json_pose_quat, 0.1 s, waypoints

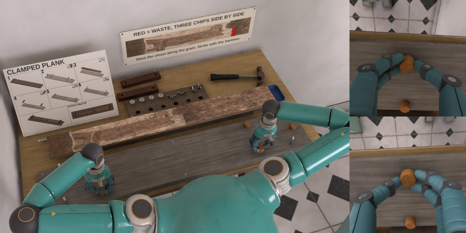R 339 -332 27, 1 -1 -100, 0 100 -1, 17, tips 0 -18 145, 12 19 146, -12 12 146. L 337 328 31, -1 1 -100, 1 100 1, 17, tips 0 18 145, 12 -14 146, -12 -17 146. Base. Camera -474 304 1376, 61 -20 -77, -30 -95 0
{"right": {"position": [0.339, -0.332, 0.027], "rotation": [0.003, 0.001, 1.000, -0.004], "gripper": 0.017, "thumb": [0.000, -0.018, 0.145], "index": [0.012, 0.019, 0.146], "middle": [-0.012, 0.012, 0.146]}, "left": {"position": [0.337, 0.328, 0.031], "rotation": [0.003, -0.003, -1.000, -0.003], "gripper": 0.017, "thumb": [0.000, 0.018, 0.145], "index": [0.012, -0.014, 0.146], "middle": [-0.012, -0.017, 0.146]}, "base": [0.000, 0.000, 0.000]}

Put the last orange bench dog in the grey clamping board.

{"right": {"position": [0.339, -0.332, 0.025], "rotation": [0.000, 0.001, 1.000, 0.000], "gripper": 0.001, "thumb": [0.000, 0.000, 0.137], "index": [0.012, 0.000, 0.138], "middle": [-0.012, 0.001, 0.141]}, "left": {"position": [0.337, 0.328, 0.028], "rotation": [0.002, 0.001, -1.000, -0.004], "gripper": 0.002, "thumb": [0.000, -0.010, 0.131], "index": [0.012, 0.007, 0.137], "middle": [-0.012, 0.006, 0.136]}}
